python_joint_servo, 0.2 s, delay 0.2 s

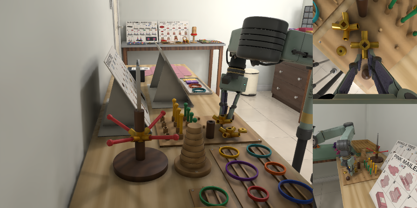R joints 10 103 93 135 89 94 -158, 365 -320 40, 27 6 -96, 23 -97 0, 16. Torso joints 613. Base. Camera 1105 224 399, -57 -75 -34, -80 60 0
arm.servo_j([0.182, 1.791, 1.622, 2.351, 1.558, 1.636, -2.751])
arm.gripper.move(0.016)
torso.move(0.613)
base.move(0.000, 0.000, 0.000)

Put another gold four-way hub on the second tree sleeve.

arm.servo_j([0.003, 1.852, 1.447, 2.282, 1.441, 1.704, -2.521])
arm.gripper.move(0.000)
